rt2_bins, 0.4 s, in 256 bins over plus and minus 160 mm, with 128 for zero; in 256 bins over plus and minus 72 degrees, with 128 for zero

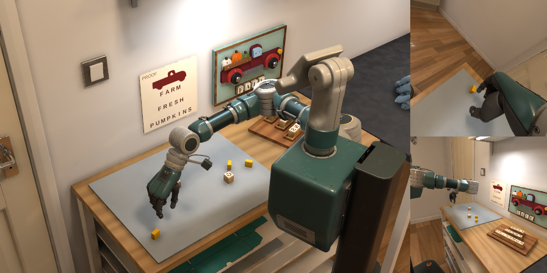R 460 94 86, 1 -1 -100, 3 100 -1, 22, tips 15 21 124, 15 73 126, 6 43 74, -10 40 66, -21 39 60. Base. Camera -325 937 1220, 48 -64 -60, -80 -61 0

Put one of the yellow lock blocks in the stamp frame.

0 132 163 117 128 128 132 196 128 128 128 128 128 128 128 128 128 128 128 128 128 128 128 128 128 128
